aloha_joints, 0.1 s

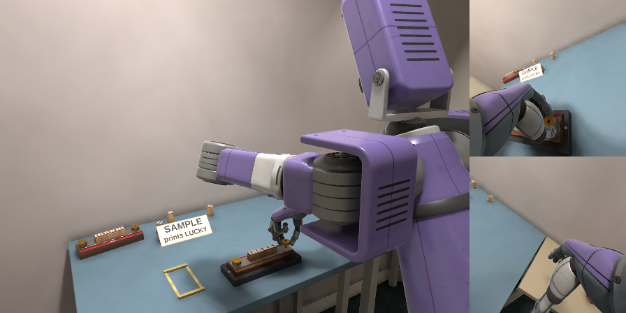R joints 25 80 11 126 -114 71 -144, 450 -351 185, 0 0 -100, 100 0 0, 96, tips 15 -12 123, 21 106 124, 4 106 125, -13 107 122. L joints 115 17 -111 125 52 -104 142, 404 32 60, 0 0 -100, -86 -52 0, 17, tips 15 -30 124, 24 -61 125, 6 -63 125, -10 -43 56. Torso joints 405. Base. Camera -280 579 561, 84 -47 -27, -49 -87 -1
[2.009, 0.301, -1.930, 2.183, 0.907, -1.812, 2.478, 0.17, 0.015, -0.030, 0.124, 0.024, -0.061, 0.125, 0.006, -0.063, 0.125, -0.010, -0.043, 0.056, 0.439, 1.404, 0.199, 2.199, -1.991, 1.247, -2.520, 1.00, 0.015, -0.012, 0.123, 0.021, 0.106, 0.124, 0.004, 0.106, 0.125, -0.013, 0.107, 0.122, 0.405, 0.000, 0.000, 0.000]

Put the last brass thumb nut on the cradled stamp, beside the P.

[2.010, 0.305, -1.930, 2.178, 0.904, -1.806, 2.472, 0.02, 0.017, -0.049, 0.117, 0.023, -0.052, 0.122, 0.006, -0.053, 0.121, -0.011, -0.042, 0.057, 0.439, 1.404, 0.199, 2.199, -1.990, 1.247, -2.520, 1.00, 0.015, -0.012, 0.123, 0.021, 0.106, 0.124, 0.004, 0.106, 0.125, -0.013, 0.107, 0.122, 0.405, 0.000, 0.000, 0.000]
